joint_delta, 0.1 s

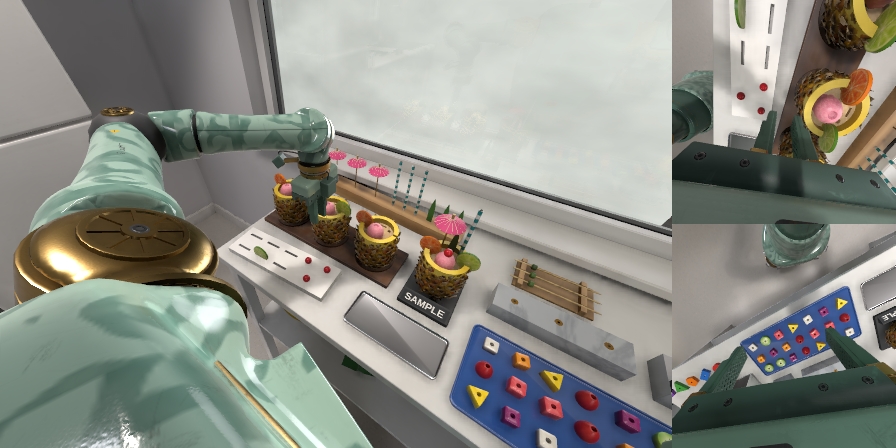R joints 108 45 -94 124 -114 108 -136, 375 -165 251, 0 1 -100, 0 100 1, 110. L joints 65 88 -66 110 118 -100 -19, 374 472 157, 1 0 -100, 95 30 1, 22. Torso joints 366. Base. Head 52 42. Camera 108 65 569, 46 58 -68, 78 -62 0

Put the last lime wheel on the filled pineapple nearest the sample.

L453586463530457624411500 B500500500 E499500
